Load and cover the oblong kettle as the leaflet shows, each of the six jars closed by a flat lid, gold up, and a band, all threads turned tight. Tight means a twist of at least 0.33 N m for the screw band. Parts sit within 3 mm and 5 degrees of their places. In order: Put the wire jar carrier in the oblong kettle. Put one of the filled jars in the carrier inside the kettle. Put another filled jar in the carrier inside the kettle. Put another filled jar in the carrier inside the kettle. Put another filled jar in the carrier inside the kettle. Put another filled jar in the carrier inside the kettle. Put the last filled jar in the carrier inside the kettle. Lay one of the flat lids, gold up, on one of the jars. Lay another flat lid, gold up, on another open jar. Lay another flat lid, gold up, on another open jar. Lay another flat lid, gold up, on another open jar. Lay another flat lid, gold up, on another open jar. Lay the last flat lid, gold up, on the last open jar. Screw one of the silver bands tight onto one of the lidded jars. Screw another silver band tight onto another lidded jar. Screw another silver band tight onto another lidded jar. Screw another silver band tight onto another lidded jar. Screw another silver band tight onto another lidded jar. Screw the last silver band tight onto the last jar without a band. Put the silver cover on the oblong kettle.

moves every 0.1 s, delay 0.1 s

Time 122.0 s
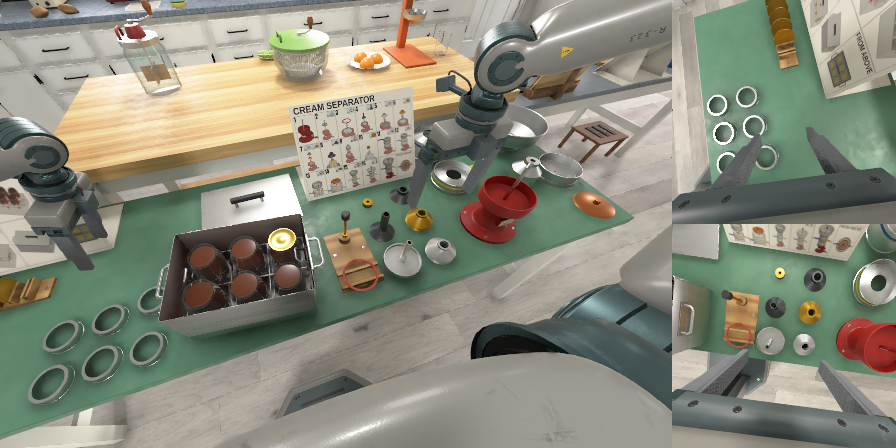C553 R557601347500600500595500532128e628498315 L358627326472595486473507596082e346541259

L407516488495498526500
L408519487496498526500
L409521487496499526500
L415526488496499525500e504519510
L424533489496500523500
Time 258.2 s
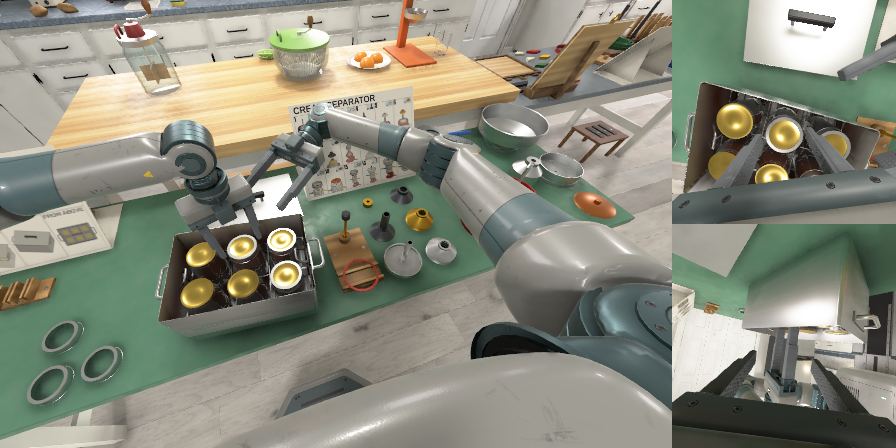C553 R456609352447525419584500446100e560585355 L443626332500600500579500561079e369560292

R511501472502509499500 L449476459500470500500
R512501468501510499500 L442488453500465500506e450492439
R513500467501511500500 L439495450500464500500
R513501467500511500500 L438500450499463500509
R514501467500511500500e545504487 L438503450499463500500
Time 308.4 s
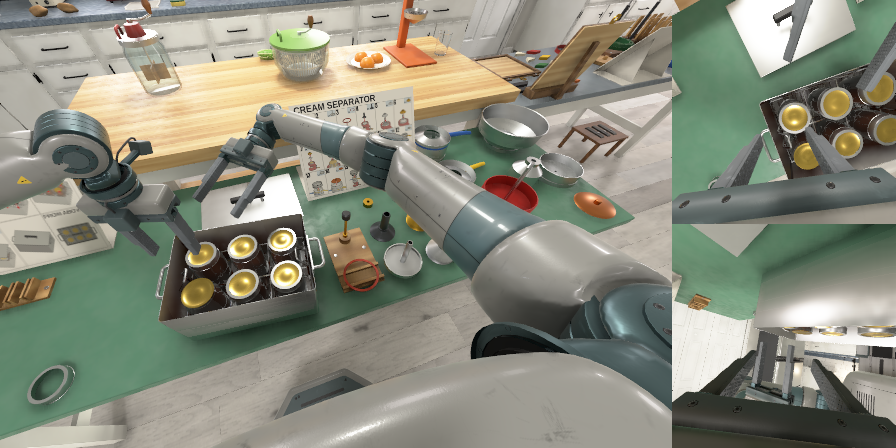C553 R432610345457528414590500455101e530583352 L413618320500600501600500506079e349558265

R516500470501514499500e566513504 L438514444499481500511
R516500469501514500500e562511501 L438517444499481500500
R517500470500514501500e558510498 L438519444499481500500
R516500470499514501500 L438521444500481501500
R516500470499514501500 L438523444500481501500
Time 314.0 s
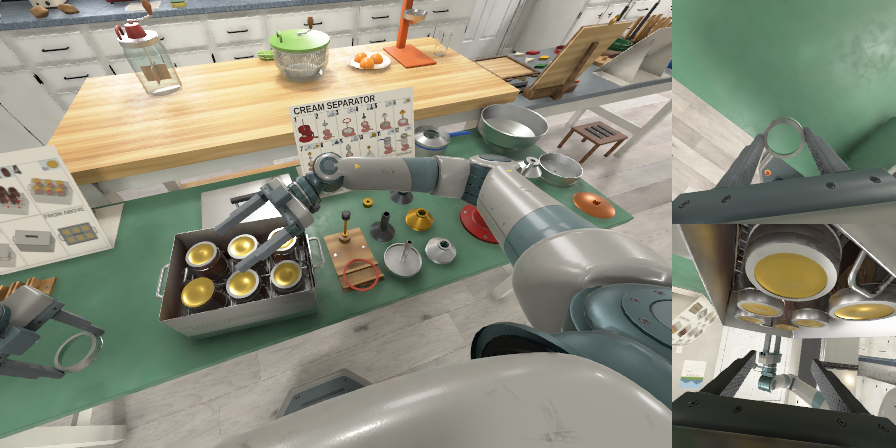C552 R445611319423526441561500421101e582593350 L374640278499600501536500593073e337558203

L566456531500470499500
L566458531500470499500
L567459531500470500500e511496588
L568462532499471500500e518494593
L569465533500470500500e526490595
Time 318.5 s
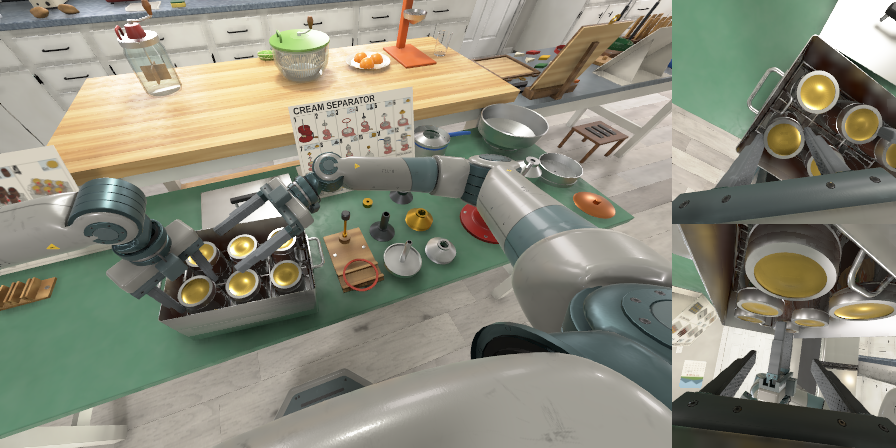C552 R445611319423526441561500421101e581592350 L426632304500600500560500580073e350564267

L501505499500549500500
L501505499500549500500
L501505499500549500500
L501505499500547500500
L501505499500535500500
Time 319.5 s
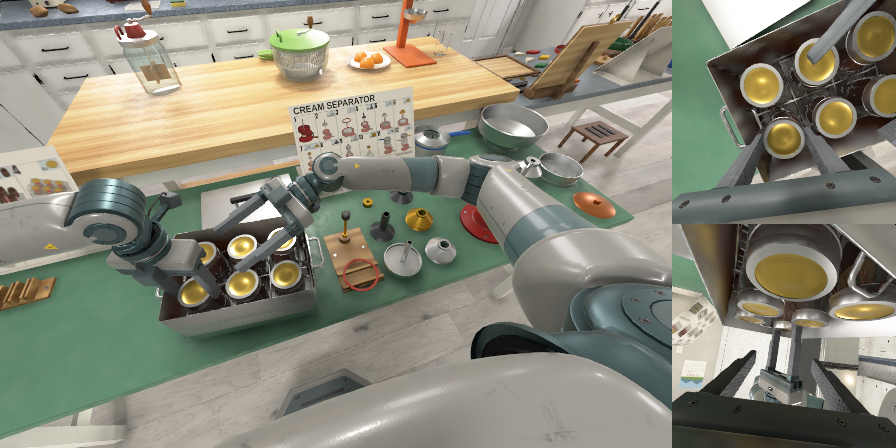C553 R445611318423526441561500421101e581592350 L426632304500600500600500499073e350561267

L502474499500443500500
L501475499500435500500
L501477499500432500500
L501478499501430500500
L501479499501430500500e501490501
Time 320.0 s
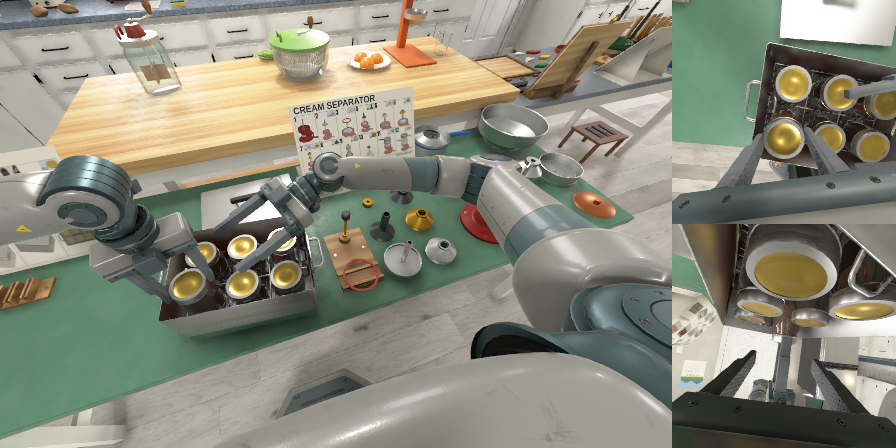C553 R445611318423526441561500421101e581592350 L426622304500600500579500561073e350556268

L501480499501430500500e499487500
L501480499500430500500
L501480499500430500500
L501479499500430500500
L501479499501430500500
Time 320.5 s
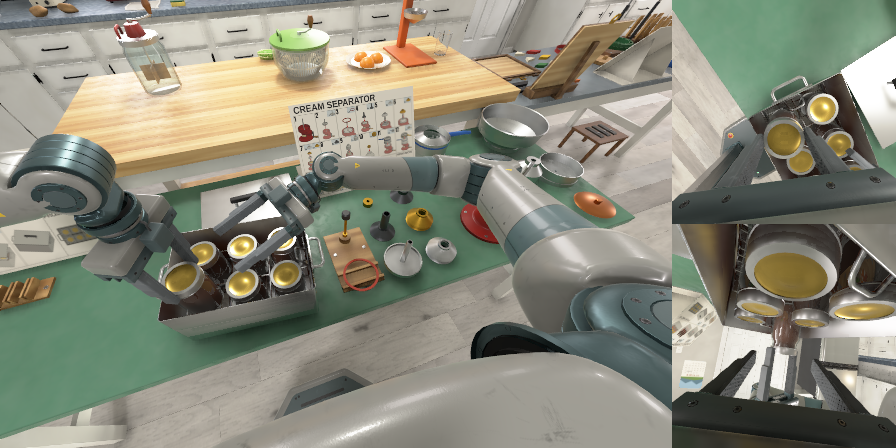C553 R445611318423526441561500421101e581592350 L426615304500600500499500600073e350551268

L501479499501430500500e499486499
L501480499500430500500e499485499
L501480499500430500500e499484499
L501481499500430500500e501485500
L502482499500431500500e502486501
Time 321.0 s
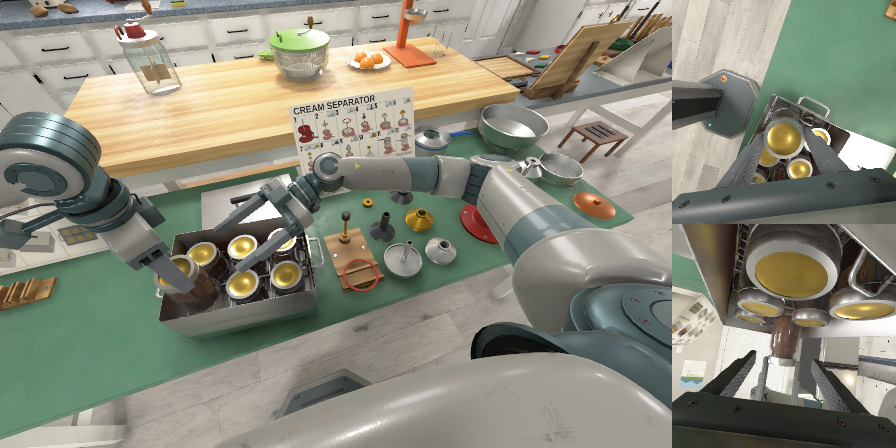C553 R445611318423526441561500421101e581592350 L426609304500600500419500559073e350547268

R499499497 L501485499501431500500e502487500
R489503489 L502490499500430500500e501489500
R477507480 L501493499500430500500e500491499
R466511472 L501496499500430500500e501492500
R461512469 L501497499500430500500e502493501
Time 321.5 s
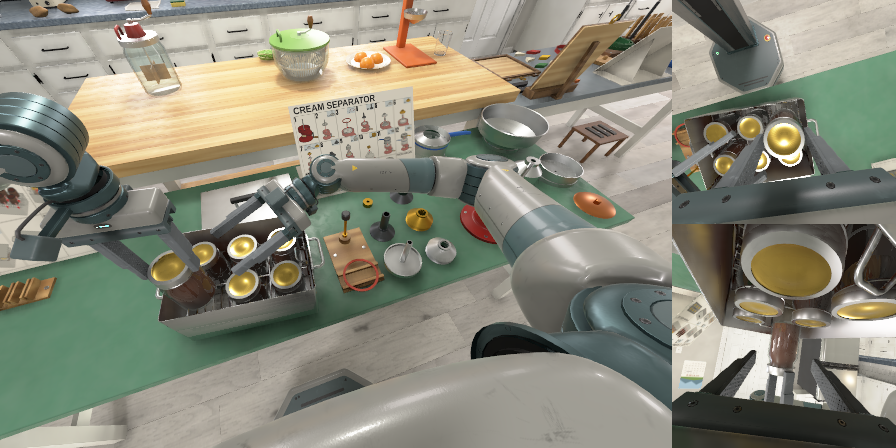C553 R442612316423526441561500421101e579593350 L426605304500600500404500471073e350542267

R460513468 L501497499500430500500
R462512470 L501496499500430500500
R467510473 L501496500500430500500e500493499
R473508478 L501497499500434501500e500492500
R482505485 L501497500500451501500
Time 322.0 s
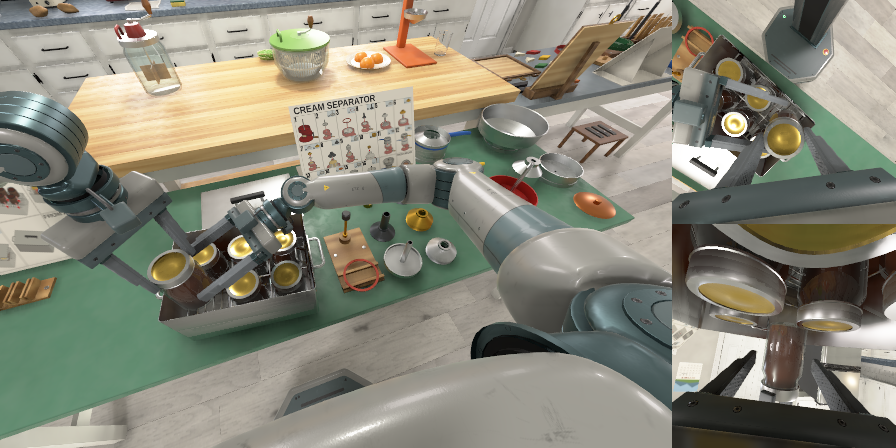C553 R428617305424526441561500421101e564596351 L426605304500600500466500406073e350540267

L502497499500471501500
hold
R501499498500500500460
R502499499500500500460
R502499499500500500460
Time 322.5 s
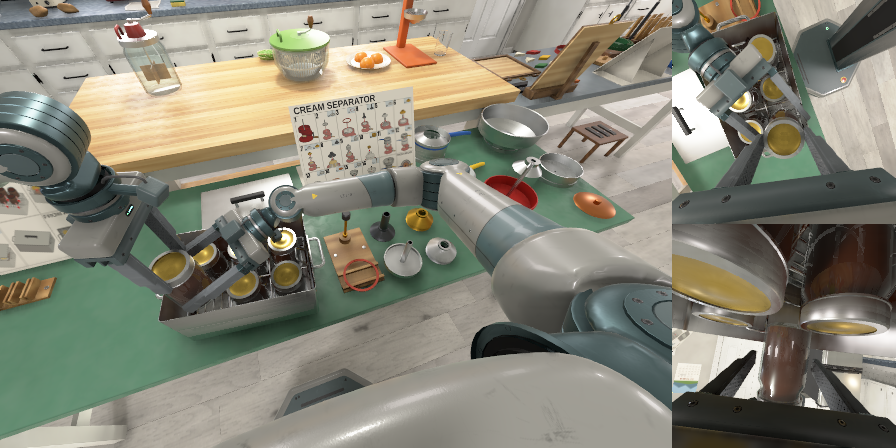C553 R423618301423526441561500421092e559596351 L426605304500600500508500400073e351538267

R501499499500500500490 L501496500500500500500
R501499499500500500490
R501499499500500500490
hold
L501497499
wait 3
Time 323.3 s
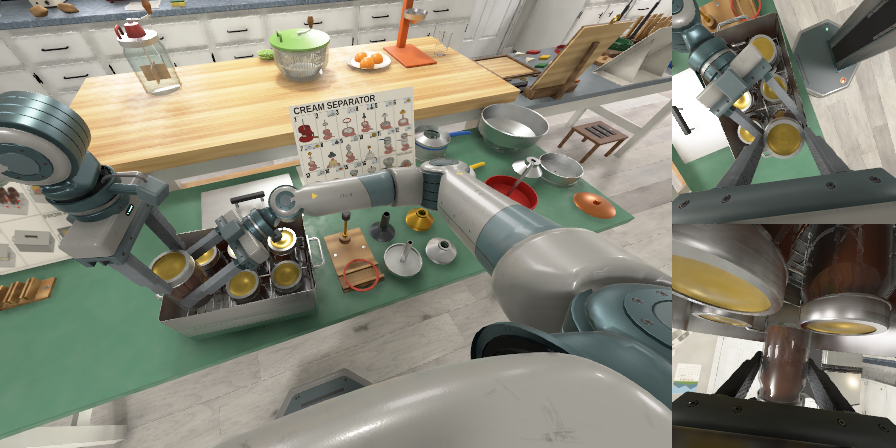C553 R423619301423526441561500421077e559596351 L426605304500600500509500400073e351538267

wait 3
L502496499
hold
hold
R502499499500498500500 L502496499500521500500
R502499499500496500500 L502496499500544500500
R502498498500494500500 L502496499500563500500e499507501
R502498498500494500500 L501496499500571500500e500505501
R502498498500494500500 L501496499500574500500e500505501
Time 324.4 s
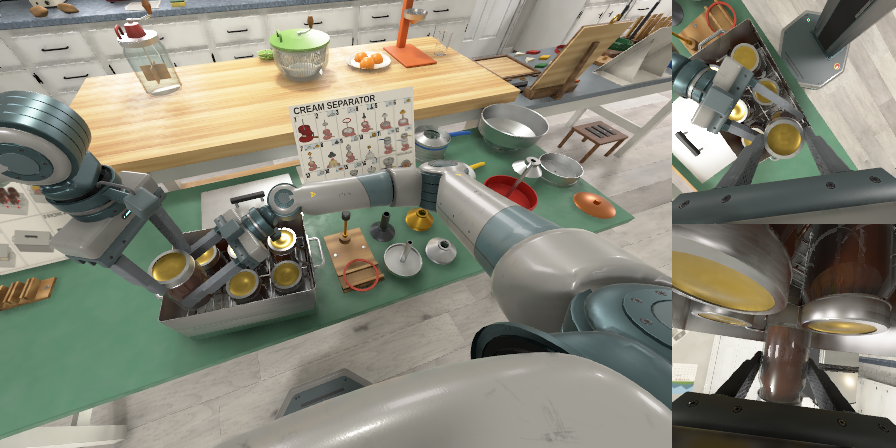C553 R423618301425526439563500423077e558597351 L427605304500600500476500403073e351539268

R502498498500494500500 L501496499500575500500e498507500
R502498498500493500500 L501497499501575500500e498507499
R502498498500493500500 L501497499501575500500
R502498498500493501500 L501497500501575500500
R502498498500493501500 L501496500501575500500e501505501
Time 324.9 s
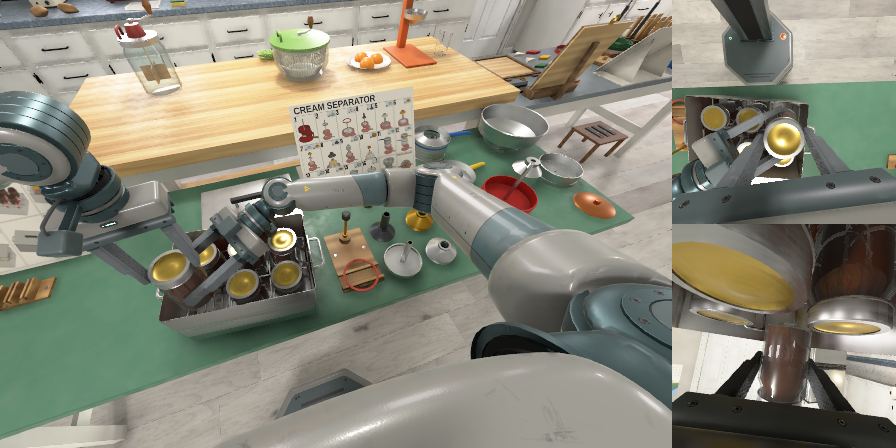C553 R423618301431526433570500428077e555598350 L427605304500600500406500466073e350542268

R502498498500494501500 L501496500500575500500e500505501
R502498498500494500500 L501496500500575500500e500506501
R502498498500494500500 L501497499500575500500e500508501
R502498498500493500500 L501497500501575500500
R502498498500493500500 L501497500501575500500e501506501
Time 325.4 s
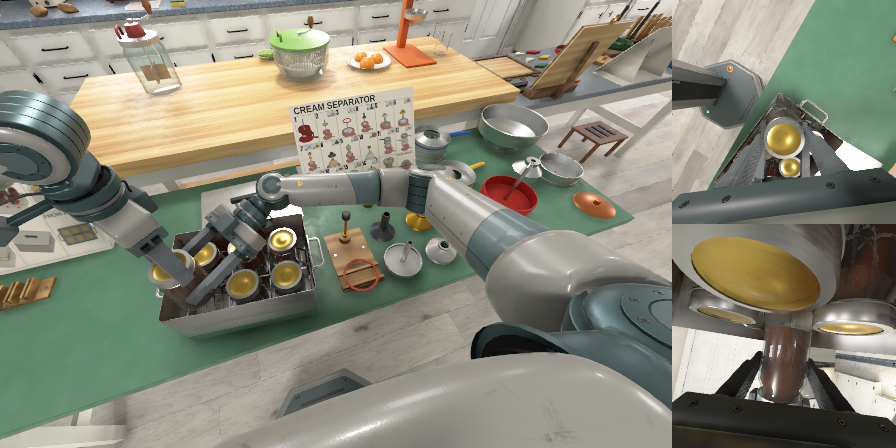C553 R424618301437526427576500434077e552599350 L426605304500600500420500560073e350544268

R502498498500493500500 L501497500501576500500
R502498498500493500500 L501496500500576500500
R502498498500493500500 L502496500501576500500e499506500
R502498498500493501500e490500498 L502497500501575500500e501505501
R502498498500494501500 L502497500501575500500
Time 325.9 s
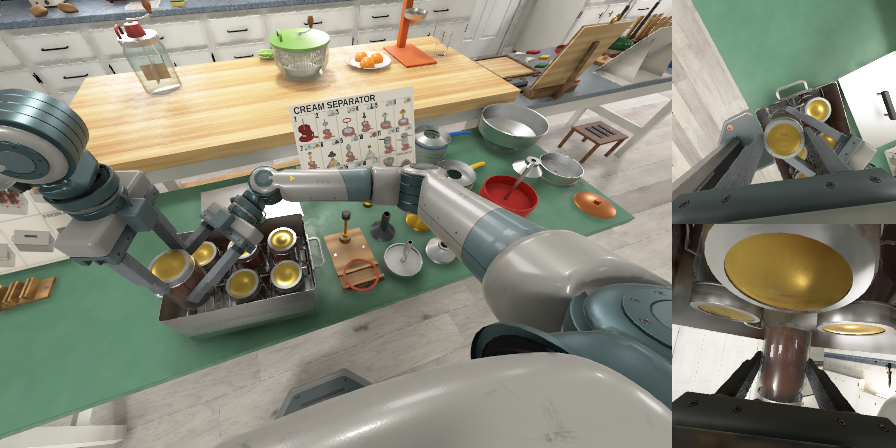C553 R424617300444526421581500442077e547598350 L426604304500600500507500600073e351547269

R502498498500494501500 L502496500501575500500
R502498498500493500500 L502496500501575500500e500507501
R502498498499493500500 L502497500500575500500e500505501
R502498498499493501500 L502497499500575500500
R502498498499494501500 L502497499500575500500
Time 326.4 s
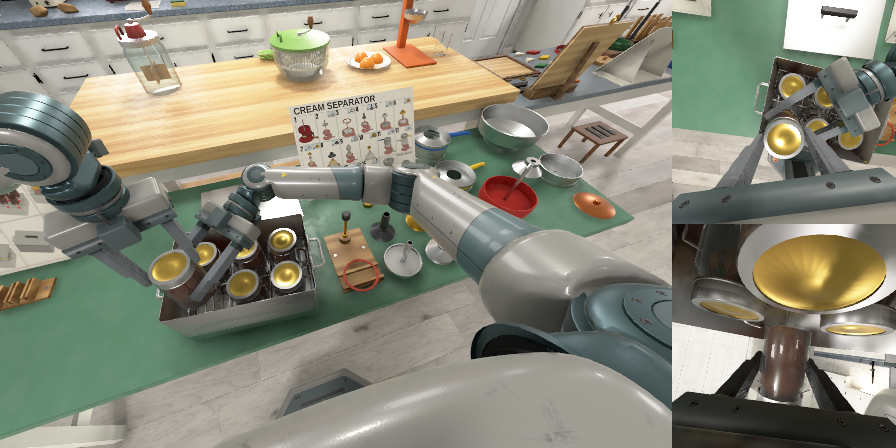C553 R424618300451526417586500449077e542598349 L426605304500600500587500549073e351550269

R502498498500494501500 L502496500501576500500e500506501
R502498498500493501500e490500498 L502496499501576500500e500506500
R502498498500494500500 L502497499501574499500e500507499
R502498498500495500500 L502497499501564499500
L502497499500552500500
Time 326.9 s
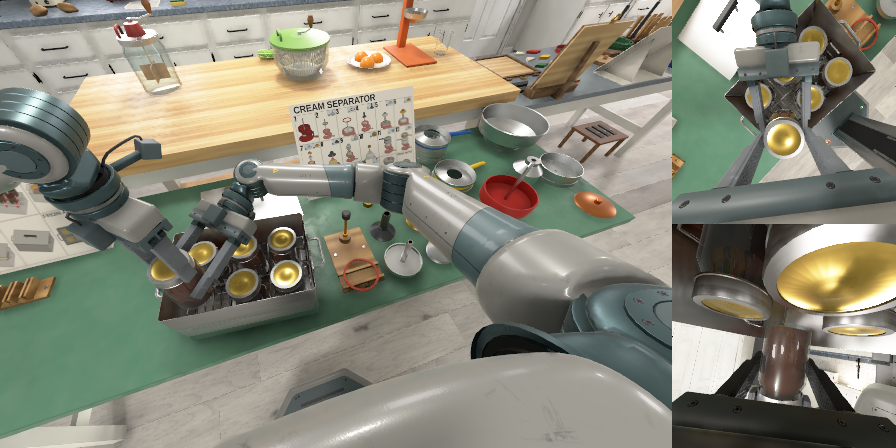C553 R425616300458526413590500457077e538597349 L427604304500600500588500453073e351551270

L501497499501537500500
L503497499500528500500e501499501
hold
hold
L501498499
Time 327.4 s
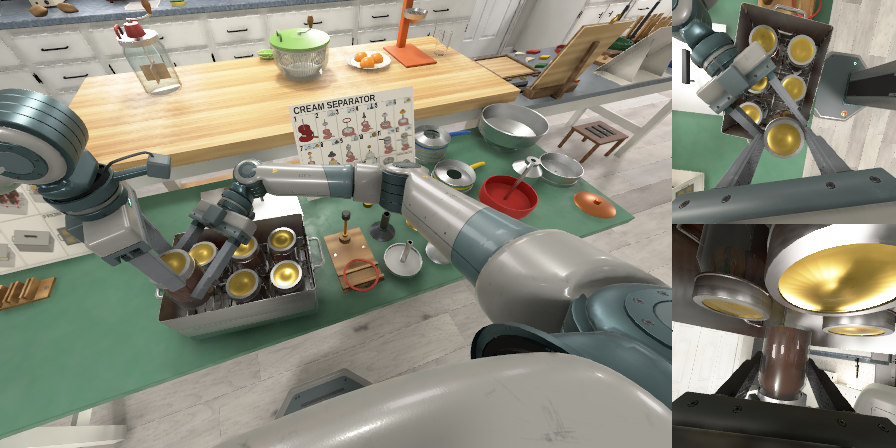C553 R425617300458526413590500457077e537597349 L427604304500600500555500417073e351553270

hold
hold
R502498498500498501523
hold
hold
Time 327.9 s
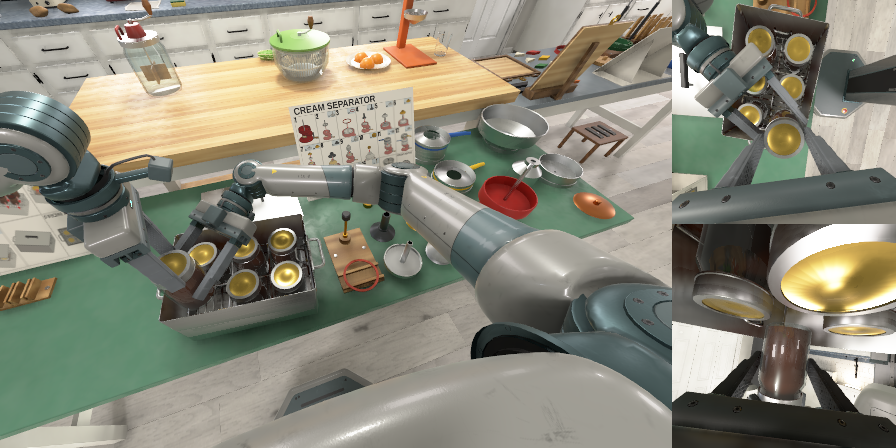C553 R425617300459525413590500457098e537597349 L427605304500600500553500415073e351553270

L501497499500501500500
hold
R502499500
R503498503
R509495516 L502496499500500501500
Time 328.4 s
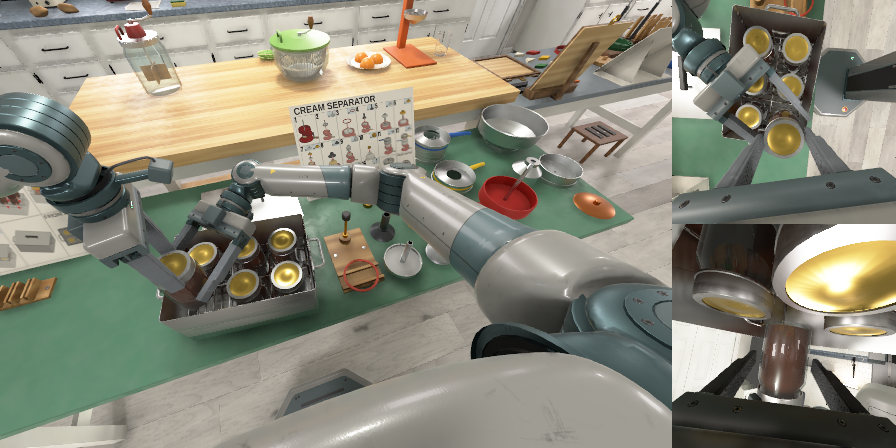C553 R425617300460525412591500459100e536597349 L427605304501600500551500414073e351553270

R516490532
R523486545
R526483551 L502498500500498500500
R527482553 L501504499500485500500
R525483551e507480510 L500510499500471500500
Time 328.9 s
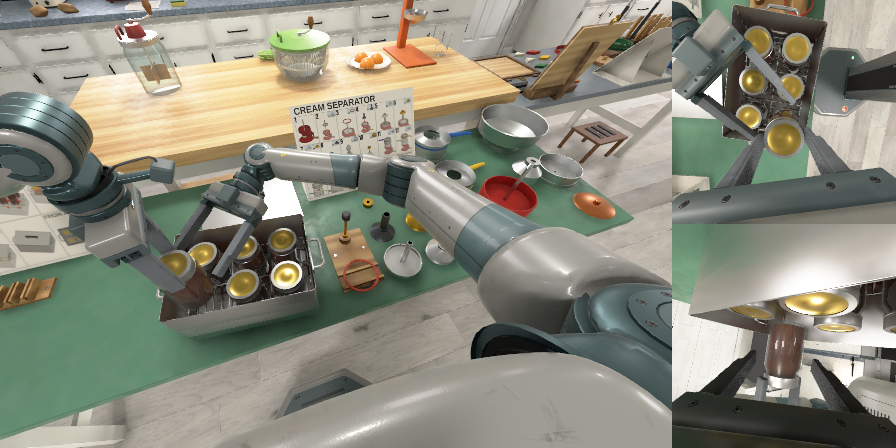C553 R431613313460525412591500458100e540594351 L427605304500600500552500415073e351553270

R519487537e503484508 L500516498500459500500
R512492522e500490505 L501518499500453500500
L501519499500451500500
L501519499500451500500
L501520498500451500500
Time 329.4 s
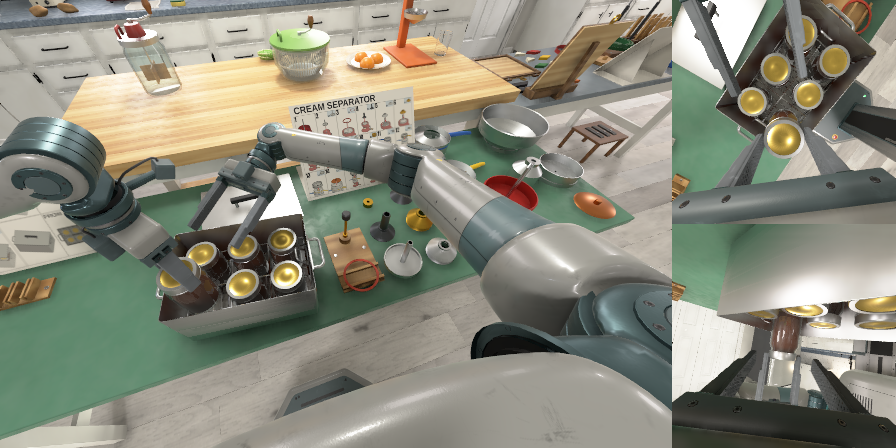C553 R436609325460525412591500459100e543588353 L427612304500600500589500454073e351556269

L501520499500451500500
L501520499500450500500
L500520499499450500500
L500520499499450500500e500514497
L500520499500451500500e501515497
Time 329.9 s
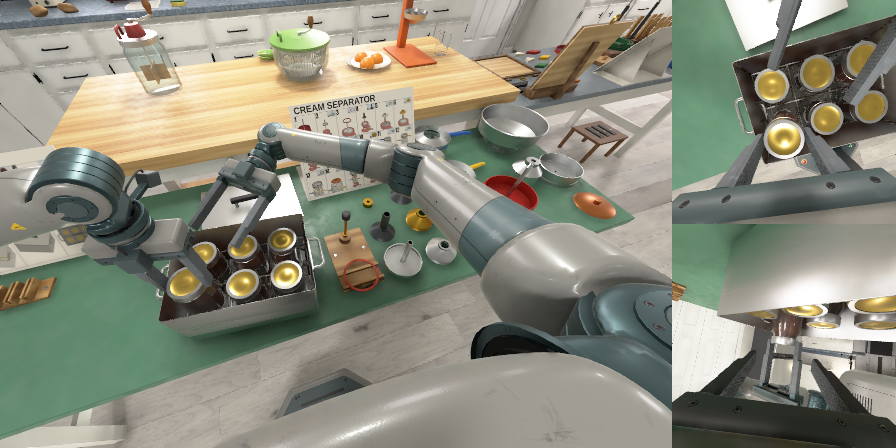C553 R436609325460525412591500459100e543588353 L426621304500600500598500518073e351562268

L501519499500451500500e501515497
L501519499500453500500e501515497
L501517499500465500500e501514497
L501515499500479500500e500511497
L501513499e501509498
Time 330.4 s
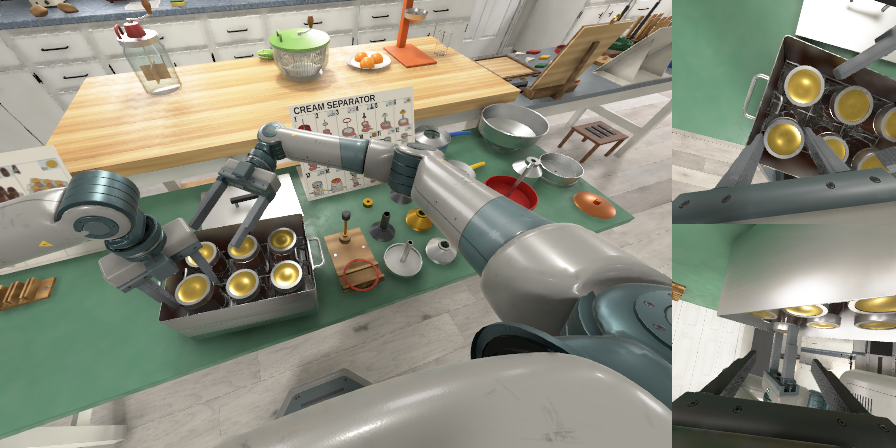C553 R436609325460525412591500459100e543588353 L426630304500600500572500570073e351568266

L501511498e501507498
L501507499e501505499
L501502499500501500500e501502500
L502500499500507500500e501501501
L502500499500514500500
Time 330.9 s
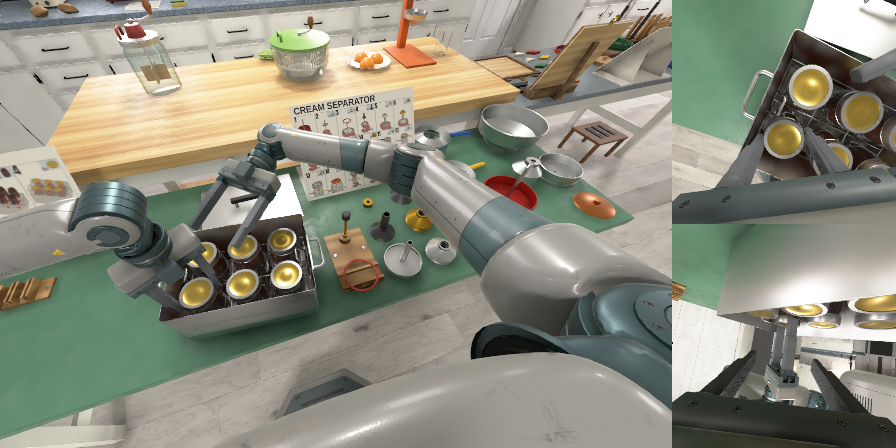C553 R436610325460525412591500459100e543588354 L426634304500600500568500573073e351571266

L502500499500520500500
L501500500500521500500
L501500499500516500500
L501500499500510500500
hold
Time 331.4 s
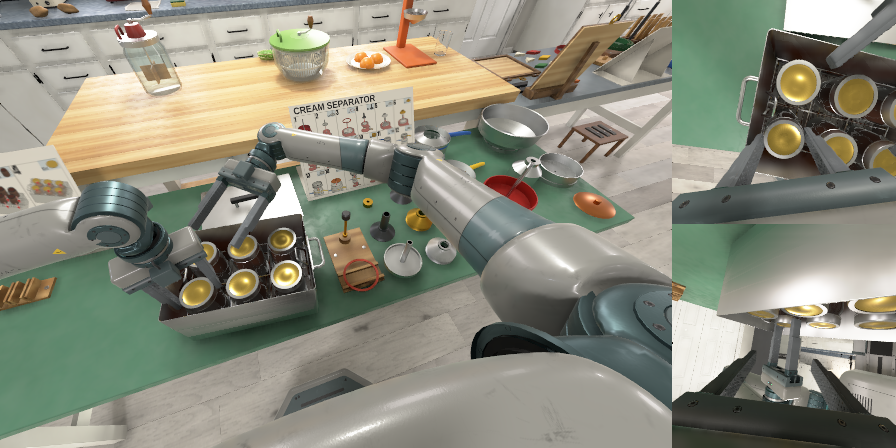C553 R436609325460525412591500459100e543588354 L426633304500600500583500556073e351571266

hold
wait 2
L501498499
L501499499500500500510
L501499499500500500506
hold
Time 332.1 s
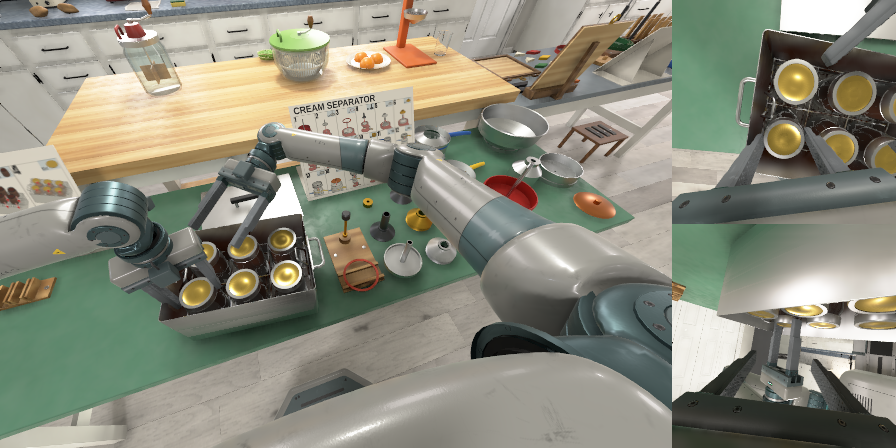C553 R436609325460525412591500459100e543588353 L426633304500600500584500554078e351571266

hold
L501495499
L501475500
R504498500501500499500 L501456500e498472506
R519495506506500497500 L501456500
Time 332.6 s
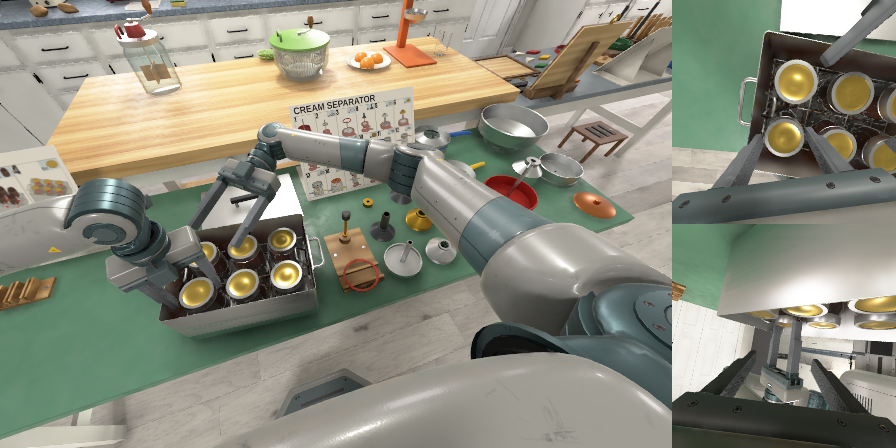C553 R436609325460525412591500459100e543588353 L426630304500600500584500554079e351570266

R537491514511500495500
R553490521515500494500 L502487498
R562492525516499493500 L502494503499498500500
R565495526516499492500 L502492523500490500500
R566496526517499492500e552466506 L502489546500480500500
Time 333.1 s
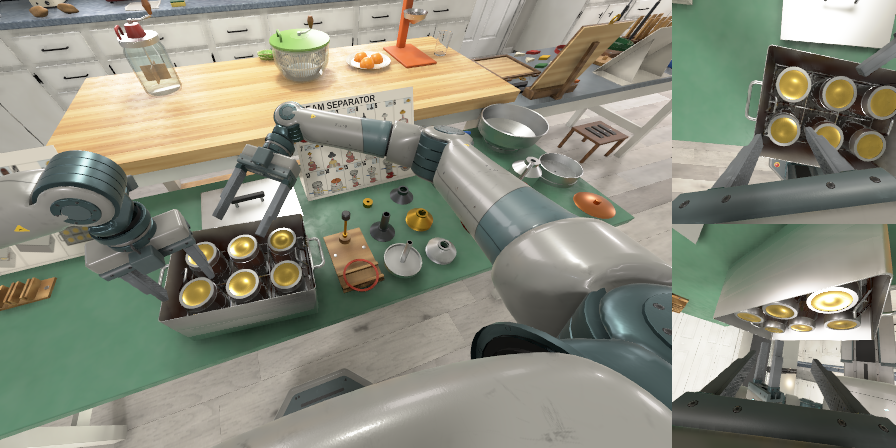C553 R451607332462541417591500459100e554581357 L426621304500600500584500555079e350563268

R567497526517500492500e551465504 L503490566500473500500
R567498527517500492500 L503493576500469500475
R567499527517500492500 L503497580500468500500
R567499527517499492500 L503500581501467500480
R567499526517499492500 L502502581501467500500
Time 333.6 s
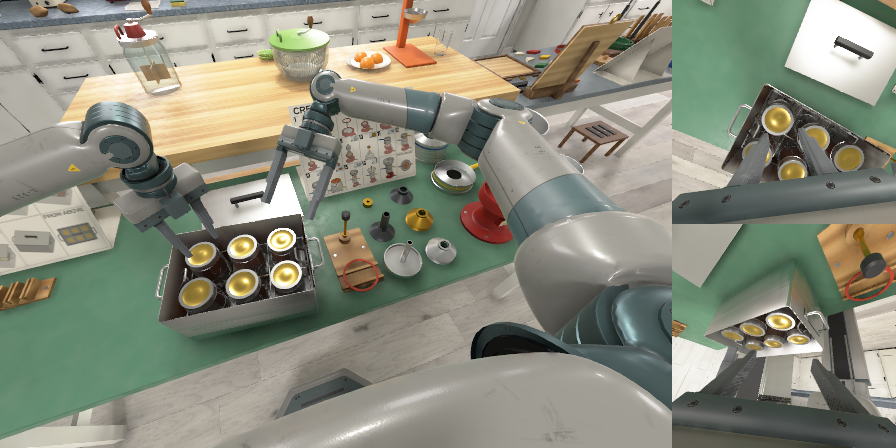C553 R476607342467562429591500458100e575568358 L426619329500600499560501580050e357561279

R566498527517499492500e544473491 L502505582502466501500
R566499527517499491500 L502507582502466501500
R566499528518500491500 L502509582502466501500
R567499528518500491500 L502511581502467501500
R566499528518500492500 L502513580501467501500
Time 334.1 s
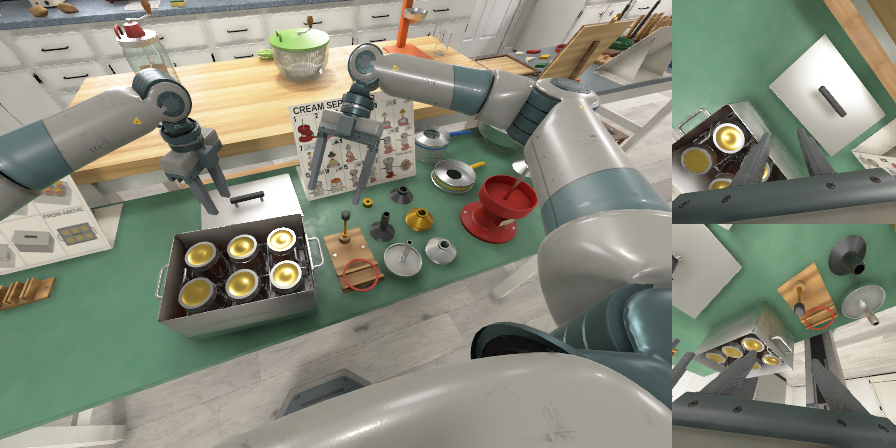C553 R501607353475580445591500459100e593558354 L427621361500600499519501598050e371562294

R566499527517500492500e540482482 L502517578502467501500
R564500527516499492500 L502522575502468501500
R564500527516499491500 L501532563502471501500
R564499527517500491500 L500541548502475501500
R565499527517500491500 L499545530502483501500
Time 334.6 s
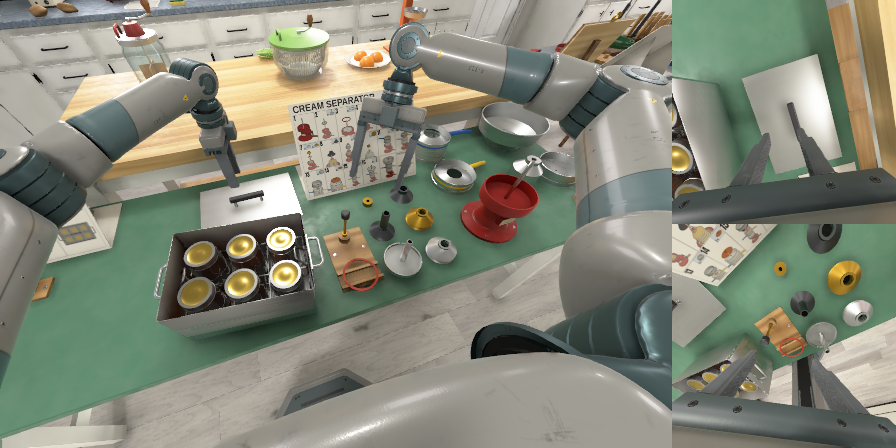C553 R526606364483592464591500459100e609551347 L428628389501600498478502597050e393562309

R566499527518500492500e535492476 L499543515
R566500528517500492500e534494475 L499531505
R566501528518500492500e534494473
R566504528518500491500e532497473 L499508499
R563506527517500491500e529499474
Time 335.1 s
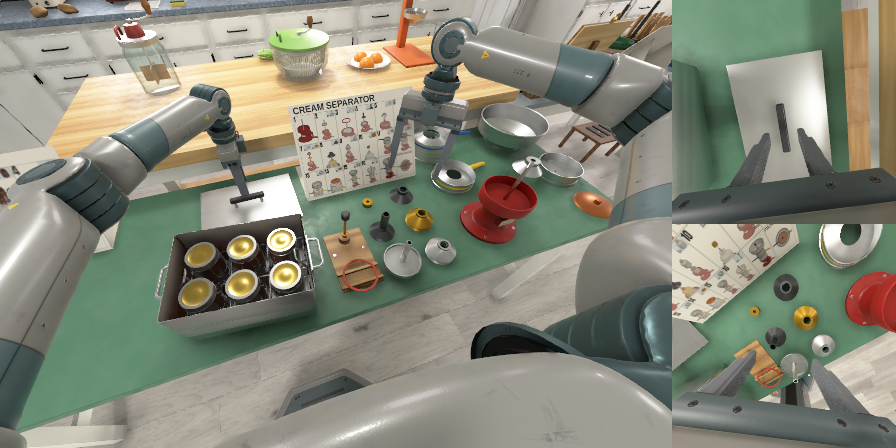C553 R551608376493599486591501459100e624549337 L427642395500600500467500594050e403569313

R548505520513500493500
hold
L500499499
hold
R500499500
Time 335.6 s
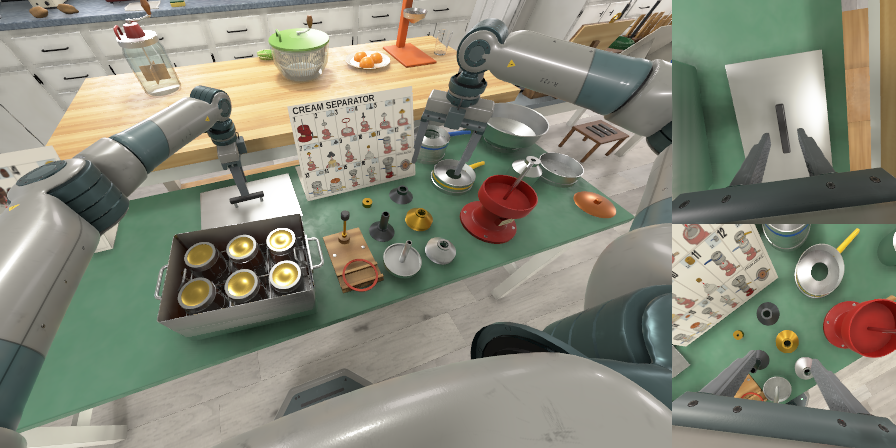C553 R565609382500600500591500459100e632549329 L427643395500600500467500594050e403569313

R500499499
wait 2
R498499498 L499499498
L498499498
R497499498
hold
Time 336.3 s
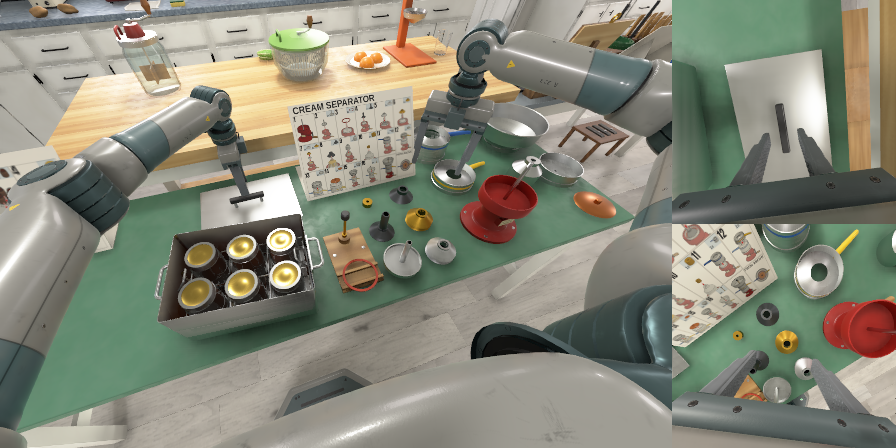C553 R565609382500600500591500459100e632549329 L427642395500600500467500594050e403569313

hold
hold
L499511497
L499523497500499500500
L498531496
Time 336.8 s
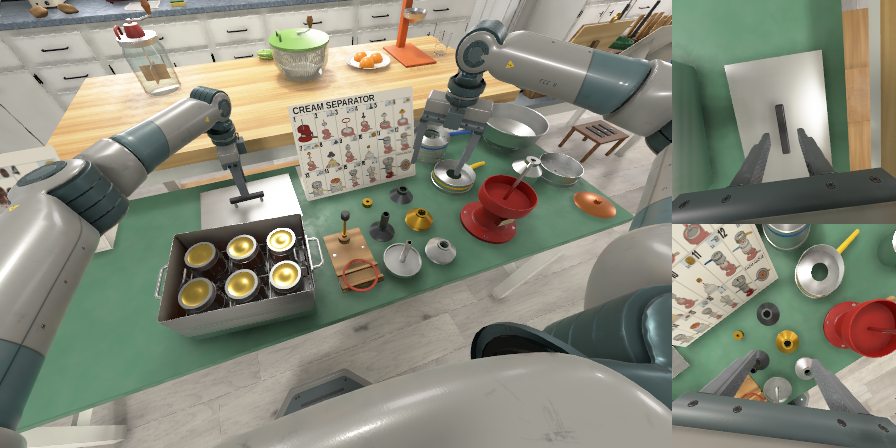C553 R565609382500600500591500459100e632549330 L427644395500600500467500594050e403570313

L499532497
L499529498
L499526498
L499518498
L499510498
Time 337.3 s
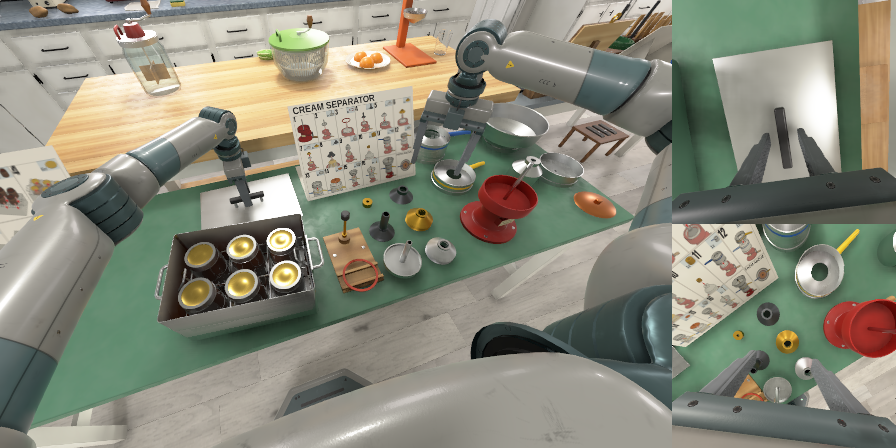C553 R565609382500600500591500459100e632549330 L427656395500600500466500594050e405576313

hold
hold
hold
L500499498500500500460
L500499498500500500460
L500499498500500500462
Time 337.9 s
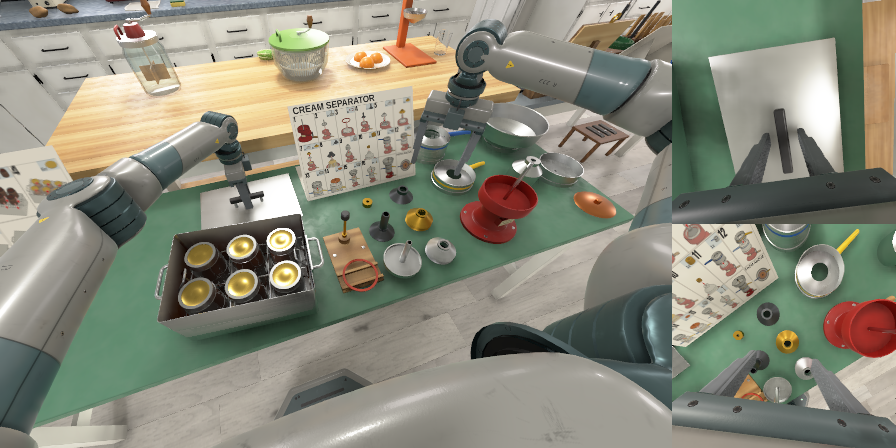C553 R565609382500600500591500459100e632549330 L427657395500600500466500594038e406577312

hold
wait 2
L500478497500501500500
L500457495
R500498498 L501436492501502500500
L502426487501502499500
